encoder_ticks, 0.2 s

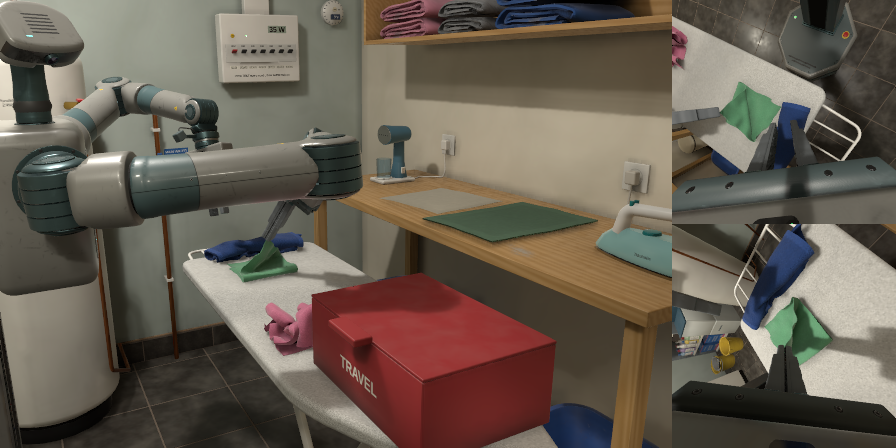R joints 95 24 -94 97 -58 68 29, 526 48 981, -32 45 -83, 51 -66 -55, 1. L joints 122 60 -116 130 -70 66 -82, 457 227 1011, 3 -31 -95, -56 78 -27, 25. Torso joints 664. Base. Camera 38 -1261 1369, 44 86 -25, 89 -46 -2
3125,2317,982,3149,1390,2824,2382,1,3441,2736,733,3531,1256,2794,1115,25,664,0,0,2048

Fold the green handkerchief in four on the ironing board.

3095,2340,996,3134,1416,2827,2344,0,3422,2668,735,3538,1215,2789,1076,25,664,0,0,2048
